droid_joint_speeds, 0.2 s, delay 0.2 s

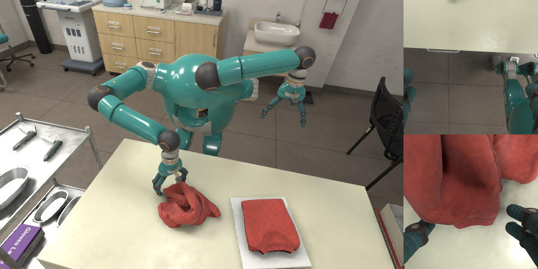R joints 129 39 -90 91 -79 79 -57, 506 17 789, 0 -1 -100, 71 -70 0, 84, tips 0 -51 146, 12 50 147, -12 50 147. L joints 154 5 75 127 -134 -100 -19, 273 386 1029, 0 0 -100, 0 -100 0, 126, tips 0 75 145, 12 -74 147, -12 -74 147. Torso joints 318. Base. Camera 1054 224 1545, -75 -14 -64, -22 97 5

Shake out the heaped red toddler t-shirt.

[-0.03, -0.02, -0.02, -0.01, -0.03, -0.03, 0.00, 0.33, 0.000, 0.000, 0.000, 0.000, 0.000, 0.000, 0.000, 0.000, 0.000, 0.00, 0.00, 0.00, 0.00, 0.00, 0.00, 0.00, 0.00, 0.000, 0.000, 0.000, 0.000, 0.000, 0.000, 0.000, 0.000, 0.000, 0.000, 0.000, 0.000, 0.00]
